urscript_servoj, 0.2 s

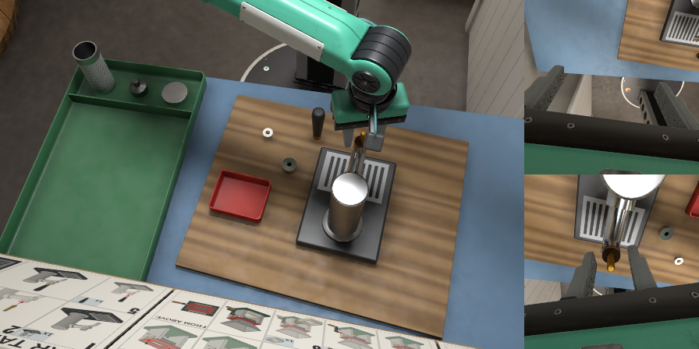R joints 83 -12 -99 65 -93 80 -126, 555 209 1013, 0 0 -100, 40 -92 0, 38. L joints 135 -13 129 108 -130 -59 -68, 499 469 1219, 0 0 -100, 0 -100 0, 110. Torso joints 781. Camera 1019 225 1785, -41 -19 -89, -30 95 -6
servoj([1.4439, -0.2146, -1.7300, 1.1273, -1.6272, 1.3937, -2.1980]) # right
rq_move(167) # right
servoj([2.3580, -0.2308, 2.2483, 1.8907, -2.2742, -1.0261, -1.1828]) # left
rq_move(0) # left
set_torso([0.781])

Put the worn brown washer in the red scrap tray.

servoj([1.4368, -0.2150, -1.7355, 1.1265, -1.6328, 1.3860, -2.1971]) # right
